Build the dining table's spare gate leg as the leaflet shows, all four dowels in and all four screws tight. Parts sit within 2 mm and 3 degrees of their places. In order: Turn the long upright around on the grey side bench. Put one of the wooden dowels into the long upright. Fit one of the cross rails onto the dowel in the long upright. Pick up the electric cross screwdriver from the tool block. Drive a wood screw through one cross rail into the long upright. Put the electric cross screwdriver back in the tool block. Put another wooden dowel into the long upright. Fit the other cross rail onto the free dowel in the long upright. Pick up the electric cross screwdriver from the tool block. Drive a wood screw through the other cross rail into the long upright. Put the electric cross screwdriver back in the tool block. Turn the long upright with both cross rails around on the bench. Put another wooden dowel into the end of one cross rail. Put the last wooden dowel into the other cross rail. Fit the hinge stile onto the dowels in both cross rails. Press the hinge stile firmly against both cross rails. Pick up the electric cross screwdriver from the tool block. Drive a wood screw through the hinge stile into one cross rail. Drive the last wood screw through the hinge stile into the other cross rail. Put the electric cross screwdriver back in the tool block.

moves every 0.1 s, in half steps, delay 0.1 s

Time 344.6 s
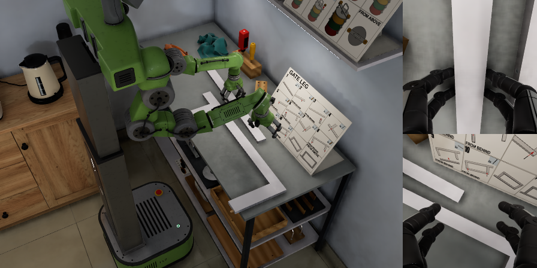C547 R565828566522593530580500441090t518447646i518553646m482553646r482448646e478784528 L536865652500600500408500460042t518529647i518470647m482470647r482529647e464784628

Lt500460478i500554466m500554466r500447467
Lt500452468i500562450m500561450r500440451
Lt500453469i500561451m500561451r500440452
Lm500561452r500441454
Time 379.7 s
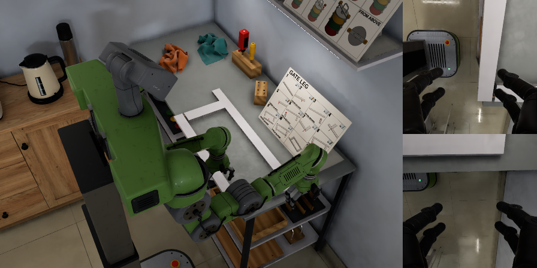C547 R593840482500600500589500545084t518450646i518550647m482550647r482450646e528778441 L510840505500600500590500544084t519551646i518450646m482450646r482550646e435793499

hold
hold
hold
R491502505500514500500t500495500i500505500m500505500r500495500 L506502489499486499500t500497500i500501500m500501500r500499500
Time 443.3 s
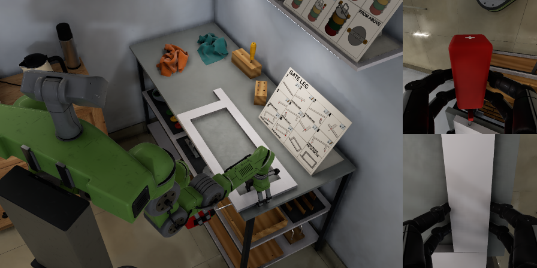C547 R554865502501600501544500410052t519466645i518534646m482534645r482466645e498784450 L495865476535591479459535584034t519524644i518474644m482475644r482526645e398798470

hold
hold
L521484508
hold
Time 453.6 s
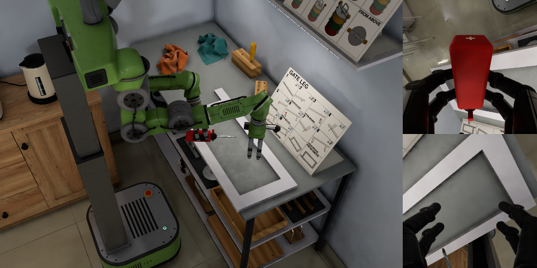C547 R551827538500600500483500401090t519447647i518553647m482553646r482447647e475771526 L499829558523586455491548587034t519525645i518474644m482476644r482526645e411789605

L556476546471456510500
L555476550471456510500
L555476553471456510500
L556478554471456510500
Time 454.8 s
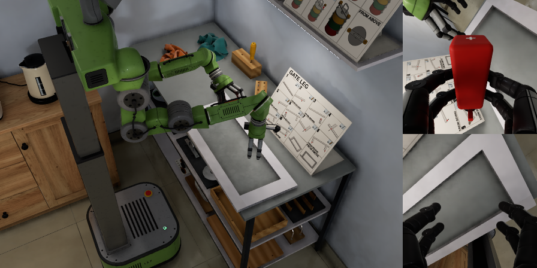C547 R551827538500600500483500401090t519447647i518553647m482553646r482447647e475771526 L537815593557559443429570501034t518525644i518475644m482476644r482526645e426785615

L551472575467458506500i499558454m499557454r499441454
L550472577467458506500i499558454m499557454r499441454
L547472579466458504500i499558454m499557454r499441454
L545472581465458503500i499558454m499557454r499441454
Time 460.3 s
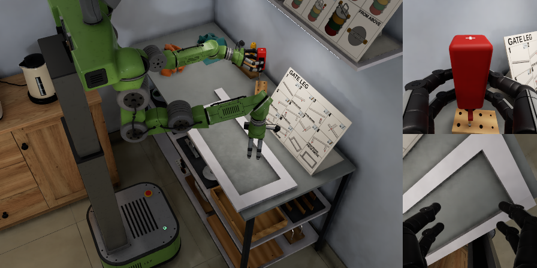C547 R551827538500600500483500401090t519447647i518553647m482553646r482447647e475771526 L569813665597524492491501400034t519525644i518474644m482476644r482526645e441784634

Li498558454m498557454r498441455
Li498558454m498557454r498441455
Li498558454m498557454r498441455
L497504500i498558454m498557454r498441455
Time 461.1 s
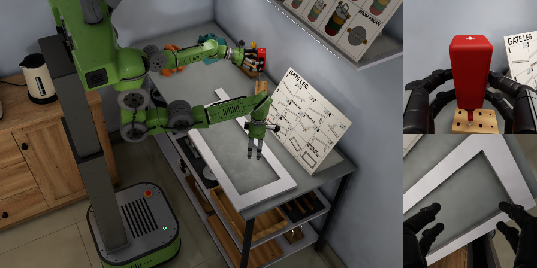C547 R552827538500600500483500401090t519447647i518553647m482553646r482447647e475771526 L569813665597525492491501400034t519525644i518474644m482476644r482526645e441783634

L496458498i498558454m498557454r498441455
L496460498i498558454m498557454r498441455
L497460500i498558454m498557454r498441455
Re504502502 L499460499i498558454m498557454r498441455e504478502
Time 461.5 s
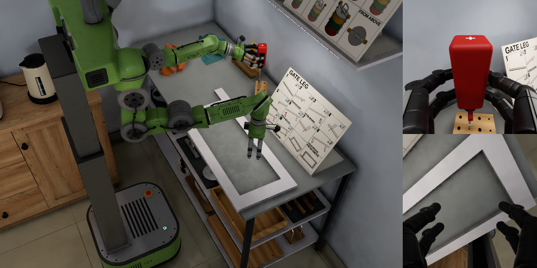C547 R551827538500600500483500401090t519447647i518553647m482553646r482447647e475771526 L569806665597525492491501400034t519525644i518474644m482476644r482526645e440781633

Re504504502 L500460500i498558454m498557454r498441455e504476502
L501460499i498558454m498557454r498441455
L504460499i498558454m498557454r498441455
L506460497i498558454m498557454r498441455
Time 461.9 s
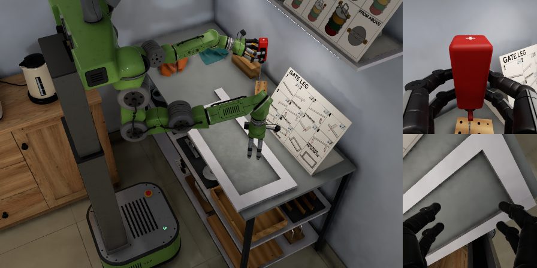C547 R551827538500600500483500401090t519447647i518553647m482553646r482447647e475771526 L570797665597525492491501400034t519525644i518474644m482476644r482526645e441776634

L507464499i498558454m498557454r498441455
L504474499i498558454m498557454r498441455
Li498558454m498557454r498441455
Li498558454m498557454r498441455
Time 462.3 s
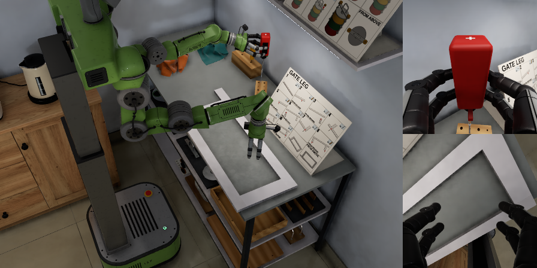C547 R551827538500600500483500401090t519447647i518553647m482553646r482447647e475771526 L572791664597525492491501400034t519525644i518474644m482476644r482526645e442774634

Li498558454m498557454r498441455
Li498558454m498557454r498441455
R520504506t500498500i500502500m500503500r500497500 L483496494i498558454m498557454r498441455
R559514519 L461496485i498558454m498557454r498441455
R566514523m500502500 L439498472501502499500i498558454m498557453r498441455
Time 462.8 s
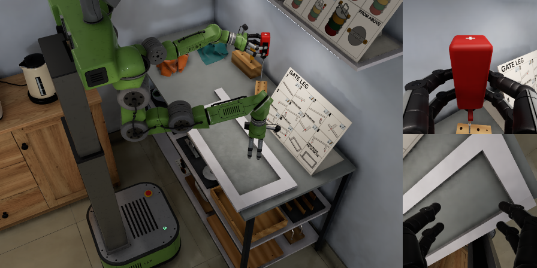C547 R555828539500600500483500401092t519446647i518554647m482554646r482446647e481771527 L569791664597525492491501400034t519525644i518474644m482476644r482526645e439775632

R536506513 L425500463506506500500i498558454m498557453r498441455
L419502455513512499500i498558454m498557454r498441455
L425500449520520501500i498558454m498557454r498441455
R494496500 L438504448527526502500i498558454m498557453r498441455
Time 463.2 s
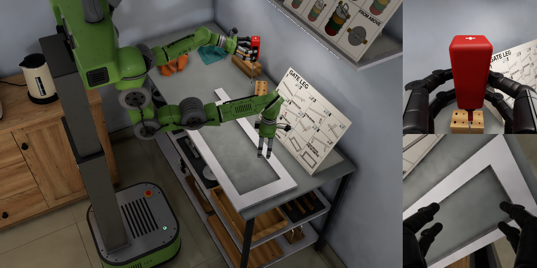C547 R562830541499600500483500401094t519445647i518555647m482555646r482445647e486770528 L557792657596525489488505401034t519525644i518474644m482476644r482526645e428779627

L452506449532530503500i498558454m498557453r498441455
L458512446532534503500i498558454m498557453r498441455
L458512446532536503500i498558454m498557454r498441455
L457514448534534501500i498558454m498557454r498441455
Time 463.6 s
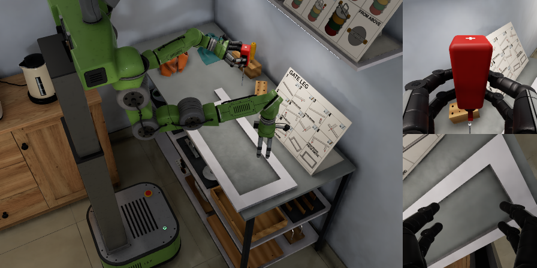C547 R562830542500600500483500401094t519445647i518555647m482555646r482445647e485770528 L545795644591532475465528410034t519525645i518474644m482476644r482526645e419782623

L455516446534534501500i498558454m498557453r498441455
L454520445533536500500i498558454m498557453r498441455
L454524445534536498500i498558454m498557453r498441455
L455530446533536497500i498558454m498557454r498441456
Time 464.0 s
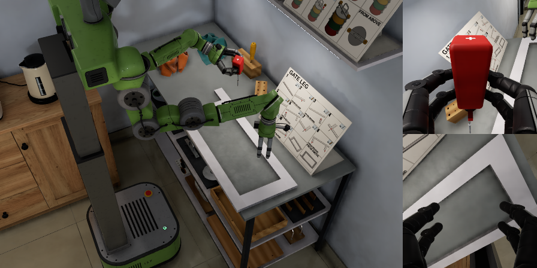C547 R562830541500600500483500401094t519445647i518555647m482555646r482445647e485770528 L536799633584540462446547430034t519525645i518475644m482476644r482526645e415784620

L457532445533536497500i498558454m498557454r498441456
L457530445533536497500i498558454m498557453r498441455
L454530445533536497500i498558454m498557453r498441455
L454530445531536495500t500455472i498558454m498557453r498441455
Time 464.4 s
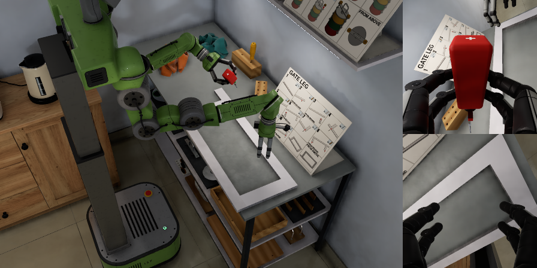C547 R562830542500600500483500401094t519445647i518555647m482555646r482445647e485770528 L527806621574549454433562459034t519525645i518475644m482476644r482526645e411785616

L455530443530536494500i498558453m498557453r498441455
L457530445530538494500i498558453m498557453r498441455
L455530446530538494500i498558453m498557453r498441455
L455530446530538494500i498558453m498557453r498441455
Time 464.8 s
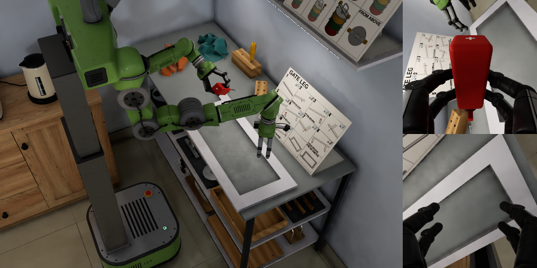C547 R562830541500600500483500401094t519445647i518555647m482555646r482445647e485770528 L519812611565556448429570487034t519525644i518474644m482476644r482526645e407787614

L457530445529538492500i498558453m498557453r498441455
L455528443527538494500i498558453m498557453r498441455
L454528445527536494500i498558453m498557453r498441455
L455524446527536491500i498558453m498557453r498441455
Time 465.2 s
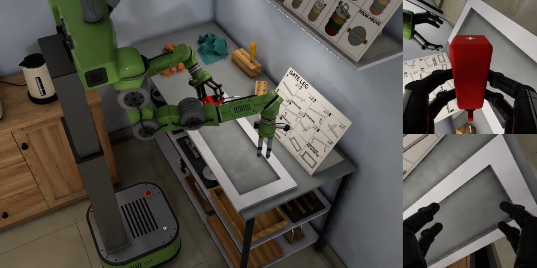C547 R562830541500600500483500401094t519445647i518555647m482555646r482445647e485770528 L509820598552566445435572525034t519525644i518474644m482476644r482526645e402789611

L457524445527538491500i498558453m498557453r498441455
L457522445526538492500i498558453m498557453r498441455
L457522445526538492500i498558453m498557453r498441455
L455524446524538491500i498558453m498557453r498441455
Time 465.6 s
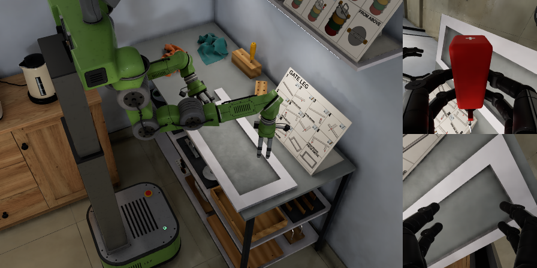C547 R562830541500600500483500401094t519445647i518555647m482555646r482445647e485770528 L501825587543573446448568551034t519525644i518474644m482476644r482526645e398790609

L455524446524538491500i498558453m498557453r498441455
L455524446524538491500i498558453m498557453r498441455
L457520445524540491500i498558453m498557453r498441455
L455522443523540492500i498558453m498557453r498441455
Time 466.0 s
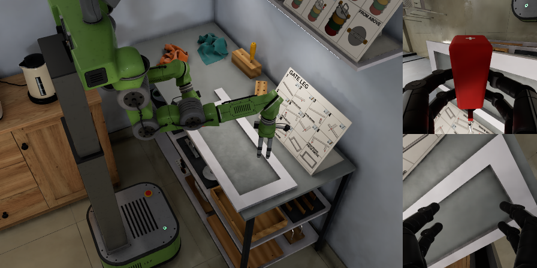C547 R562830541500600500483500401094t519445647i518555647m482555646r482445647e485770528 L492831576533580450470559575034t520525644i518474644m482476644r482526645e394791609

L457522445522538491500i498558453m498557453r498441455
L455522446522538491500i498558453m498557453r498441455
L457522448522538491500i498558453m498557453r498441455
L461520452520534492500i498558453m498557453r498441455
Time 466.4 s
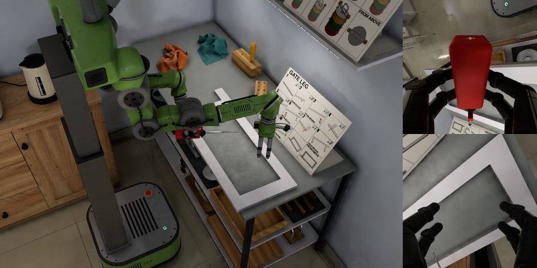C547 R562830541500600500483500401094t519445647i518555647m482555646r482445647e486770528 L482837563524587457500544590034t520525644i518474644m482476644r482526645e392792610

L469514461516528493500i498558453m498557453r498441455
L478508474510518496500i498558453m498557453r498441455
L489502488i498558453m498557453r498441455
L496498498500502500500i498558453m498557453r498441455
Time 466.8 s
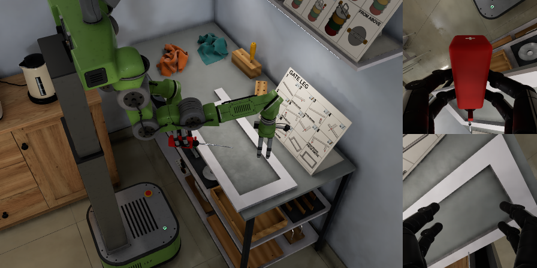C547 R562830541500600500483500401094t519445647i518555647m482555646r482445647e486770528 L477841556521590462517535592034t520525644i518474644m482476644r482526645e393793610

Li498558453m498557453r498441455
Li498558453m498557453r498441455
Li498558453m498557453r498441455
Li498558453m499557453r498441455
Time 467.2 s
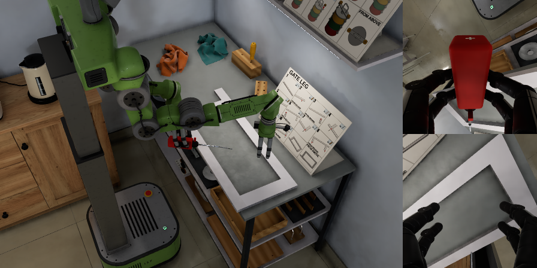C547 R562830541500600500483500401094t519445647i518555647m482555646r482445647e486770528 L477841556521590462518534592034t520525644i518474644m482476644r482526645e393793610

L497498503i498558453m499557453r498441455
Li499558453m499557453r498441455
Li499558453m499557453r498441455
L499498501i499558453m499557453r498441455
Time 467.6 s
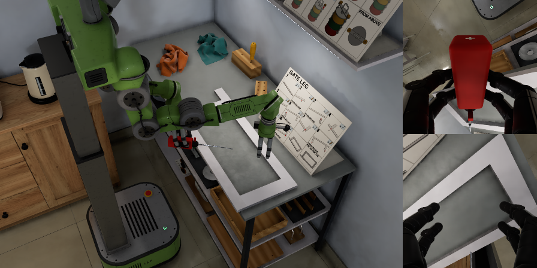C547 R562830541500600500483500401094t519445647i518555647m482555646r482445647e486770528 L477841556521590462518535592034t520525644i518474644m482476644r482526645e393793610

Li499558453m499557453r498441455
Li499558453m499557453r498441455 B500500501
Li499558453m499557453r498441455 B497502507
Li499558453m499557453r499441455 B491506519
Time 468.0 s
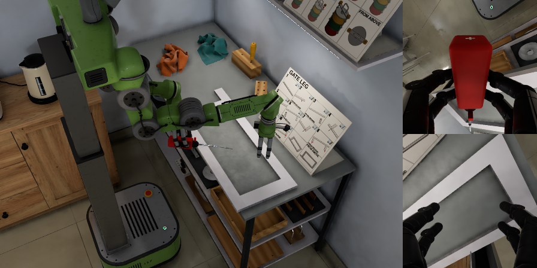C547 R562830542500600500484500401094t519445647i518555647m482555646r482445647e485770529 L477841556521590462518535592034t520525644i518474644m482476644r482526645e392793610

Li499558453m499557453r499441455 B484510533
Li499558453m499557453r499441455 B478513545
Li499558453m499557453r499441455 B473516557
Li499558453m499557453r499441455 B468519566
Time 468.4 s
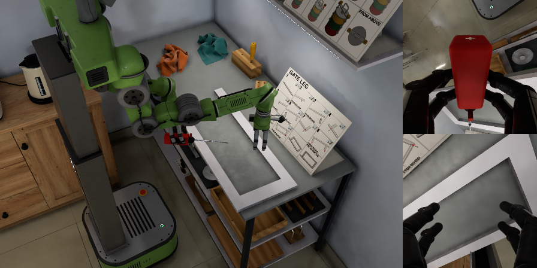C547 R554830560500600500494500400094t519445647i518555647m482555646r482445647e478770540 L468841565525590465508535594034t520525644i518474644m482476644r482526645e375793609

Li499558453m499557453r499441455 B465521572
Li499558453m499557453r499441455 B463521576
Li499558453m499557453r499441455 B463521578
Li499558453m499557453r499441455 B464521576
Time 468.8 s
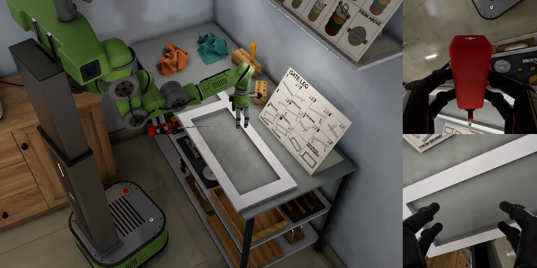C547 R532830594500600500515500401094t519445647i518555647m482555646r482445647e462770559 L447841581532590471488535593034t520525644i518474644m482476644r482526645e347793604

Li499558453m499557453r499441455 B466520572
Li499558453m499557453r499441455 B469518565
Li499558453m499557453r499441455 B473516556
Li499558453m499557453r499441455 B478513545
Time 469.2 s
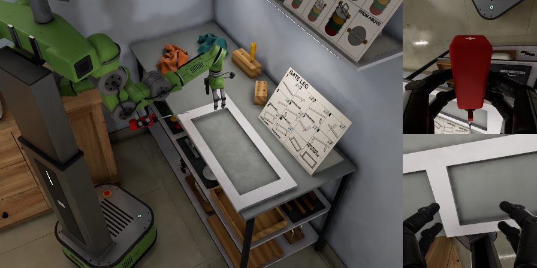C547 R506830621500600500535500406094t519445647i518555647m482555646r482445647e445770572 L425841591537590478470535589034t520525644i518474644m482476644r482526645e323793594

Li499558453m499557453r499441455 B485510533
Li499558453m499557453r499441455 B492505518
Li499558453m499557453r499441455
Li499558453m499557453r499441455
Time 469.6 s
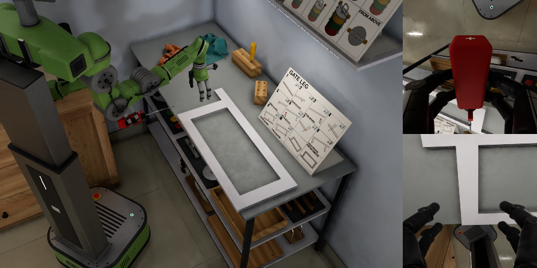C547 R493829630500600500542500409094t519445647i518555647m482555646r482445647e439770576 L415841593539590481463535586034t520525644i518474644m482476644r482526645e316793590

Li499558453m499557453r499441455
Li499558453m499557453r499441455
Li499558453m499557453r499441455
Li499558453m499557453r499441455
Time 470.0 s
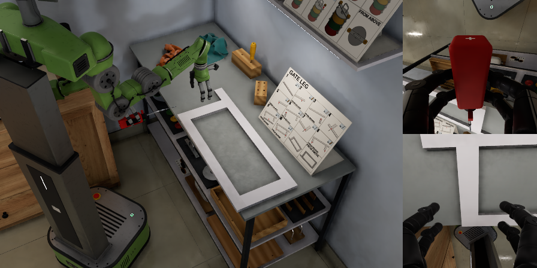C547 R495830630500600500542500409094t519445647i518555647m482555646r482445647e439770575 L416841593539590481462534586034t520525644i518474644m482476644r482526645e316793590

R496496498 Li499558453m499557453r499441455
Li499558453m499557453r499441455
Li499558453m499557453r499441455
Li499558453m499557453r499441455
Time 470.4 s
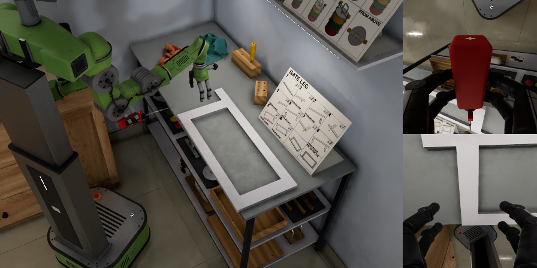C547 R494830630500600500542500409094t519445647i518555647m482555646r482445647e439770576 L416841593539590481462535586034t520525644i518474644m482476644r482526645e316793590

Rt500503500i500498500m500497500r500502500
R496510498t500506500i500496500m500495500r500505500 L496508498
R497526500i500496500m500495500r500505500 L494522497
R497542500i500495500m500495500r500505500 L494536497
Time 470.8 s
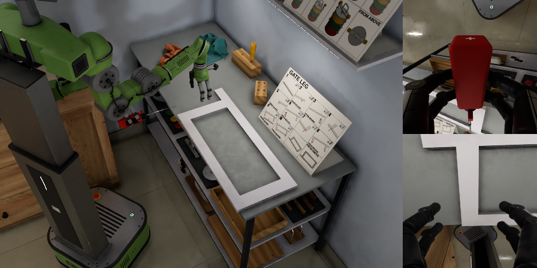C547 R494832630500600500542500409088t519449647i518553647m482552646r482447646e439771576 L416843593539590481462534586034t520525644i518474644m482476644r482526645e316794590

R499552501i500496500r500504500 L494546500
R499560501 L493552498
R497562503i500495500m500494500r500506500 L493554498501500499500
R496558501t500516499i500474497m500473497r500526497 L496550498
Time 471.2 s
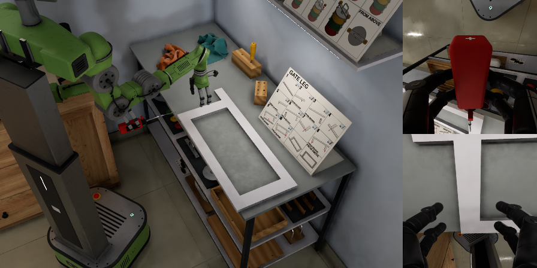C547 R494843630500600500542500409082t519451647i518548647m482548646r482452646e440776576 L415853593539590481462534586034t520525644i518474644m482476644r482526645e315796590

R497554500t499500500i500498500m500498500r500502500 L497548500501498499500
R497550500t500498500i500506500m500507500r500493500 L500538500
R499546499m500515501 L501530501
R499542499 L503522503
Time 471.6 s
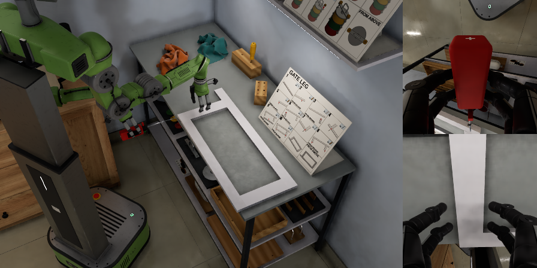C547 R494854630500600500542500409070t518454647i518541647m482540646r482459646e440779577 L415862593539590482462534586034t520525644i518474644m482476644r482526645e315798590

R499538499t500499500 L503516503
R496532498 L501506501
R497522500 L499500499
R496512498
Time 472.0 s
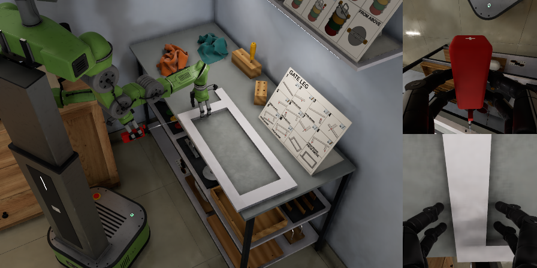C547 R494863631500600500542500409079t519452647i518547647m482548647r482452646e441782578 L416866594539590482462534586034t520525644i518474644m482476644r482526645e316800590

hold
hold
R499498499
hold
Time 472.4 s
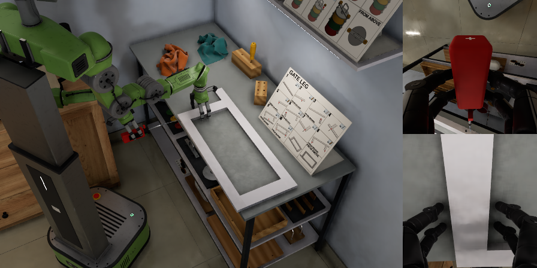C547 R494864630500600500542500409080t519452647i518547647m482548647r482452646e441782578 L416866593539590482462534586034t520525644i518474644m482476644r482526645e316800590

L503498494
L507498490
L510496488
L510496488
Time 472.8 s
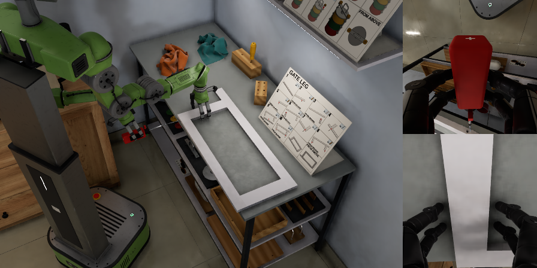C547 R494864630500600500542500409080t519452647i518547647m482548647r482452646e441782578 L418866592539590482462534586034t520525644i518474644m482476644r482526645e318800590

L509498492
L507498499
L508496503
L507496504
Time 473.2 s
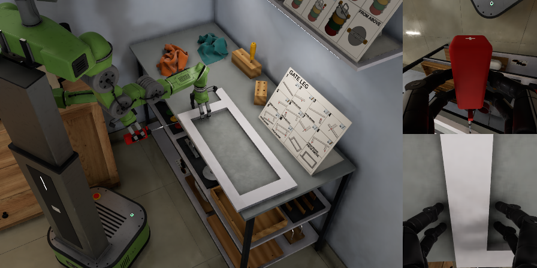C547 R494864630500600500542500409080t519452647i518547647m482548647r482452646e441782578 L420866591539590482462534586034t520525644i518474644m482476644r482526645e320800591

L510496505
L510496505
L508496503
L504498504
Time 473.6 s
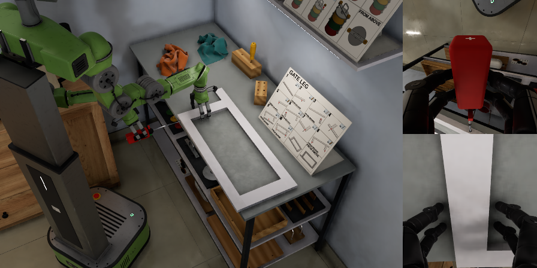C547 R494864630500600500542500409080t519452647i518547647m482548647r482452646e441782578 L422866592539590482462534586034t520525644i518474644m482476644r482526645e322800591

hold
hold
hold
L501496499
L504496502500500503500
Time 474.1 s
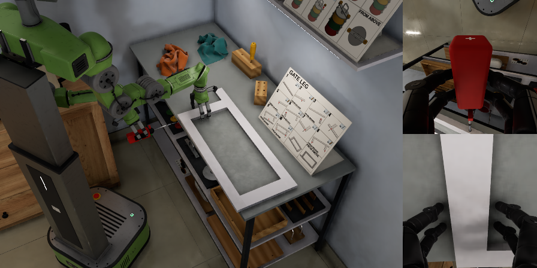C547 R494864630500600500542500409080t519452647i518547647m482548647r482452646e441782578 L423866593539590482462534586034t520525644i518474644m482476644r482526645e323800591

L507494504498500504500
L511494506498502504500
L514494506
L514496506499500501500
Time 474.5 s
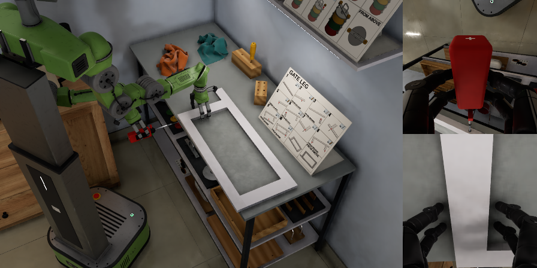C547 R494864630500600500542500409080t519452647i518547647m482548647r482452646e441782578 L425866594537591481462534586034t520525644i518474644m482476644r482526645e327800592

L514496509499500501500
L514496509
L514496506
Rt500503500i500497500m500497500r500503500 L514496506
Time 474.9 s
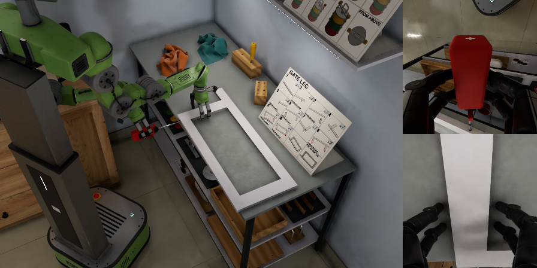C547 R494864630500600500542500409080t519452647i518547647m482548647r482452646e441782578 L429865596536591480462534586034t520525644i518474644m482476644r482526645e331799593

R497500500t500509500i500492500m500492500r500509500 L511496506
R499504499t500512500i500488500m500488500r500513500 L507496504
Rt500511500i500488500m500488500r500512500 L501498501
Rt500505499i500492499 L500496500
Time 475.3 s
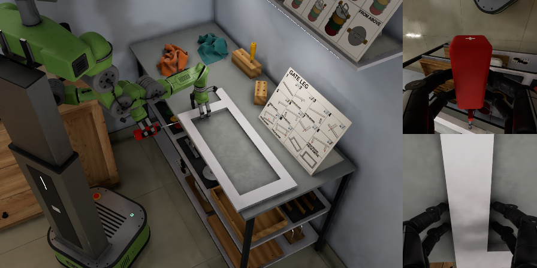C547 R494865630500600500542500409062t519462647i518540647m482540646r482461646e441782578 L431865597536591480461534586034t520525644i518474644m482476644r482526645e333799593

R496500498t500522494i500468491m500468491r500532491
Rt500541483i500446473m500445473r500556472
Rt500551473i500436456m500436456r500565454
Rr500564455
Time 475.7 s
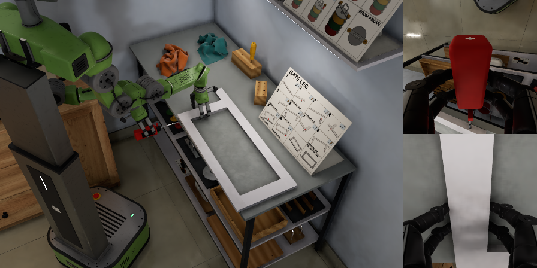C547 R494865631500600500542500409053t519465646i518534646m482534646r482466646e441782578 L431865597536591480462534586034t520525644i518474644m482476644r482526645e334799594

hold
Rr500563456
hold
hold
